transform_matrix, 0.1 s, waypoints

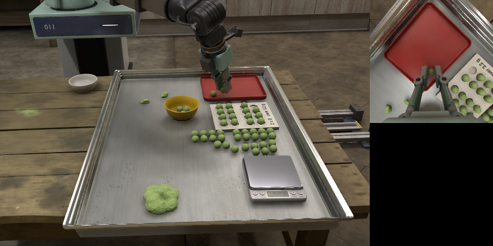R 459 482 40, -26 25 -93, 71 71 0, 15. Camera 1375 340 494, -85 3 -53, 4 100 -2
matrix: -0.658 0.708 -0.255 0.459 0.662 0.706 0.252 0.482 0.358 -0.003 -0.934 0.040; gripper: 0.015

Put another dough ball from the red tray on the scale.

matrix: -0.663 0.701 -0.261 0.516 0.657 0.713 0.245 0.490 0.358 -0.009 -0.934 0.068; gripper: 0.014
